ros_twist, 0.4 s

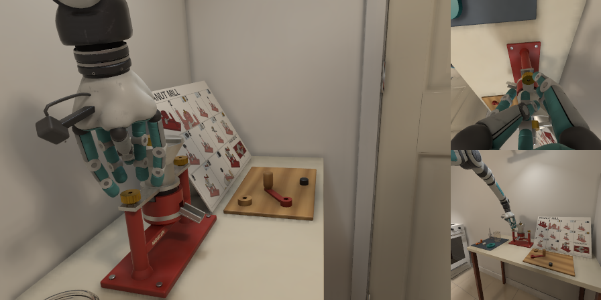R 726 -159 174, -2 -24 -97, 19 -95 23, 36, tips 0 28 128, 28 -5 155, 17 24 156, -13 16 155, -31 -3 155. Base. Camera 625 276 320, -7 -96 -27, -99 9 -6

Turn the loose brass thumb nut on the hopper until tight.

twist: {linear: {x: 0.013, y: 0.001, z: 0.002}, angular: {x: 0.01, y: -0.12, z: -0.06}}
gripper: {position: 0.033}
thumb: {thumb_x: 0.000, thumb_y: 0.000, thumb_z: 0.000}
index: {index_x: -0.002, index_y: 0.002, index_z: 0.000}
middle: {middle_x: 0.000, middle_y: 0.000, middle_z: 0.000}
ring: {ring_x: 0.012, ring_y: -0.005, ring_z: -0.002}
little: {little_x: 0.003, little_y: 0.000, little_z: -0.001}
cmd_vel: {linear: {x: 0.003, y: 0.001}, angular: {z: 0.004}}
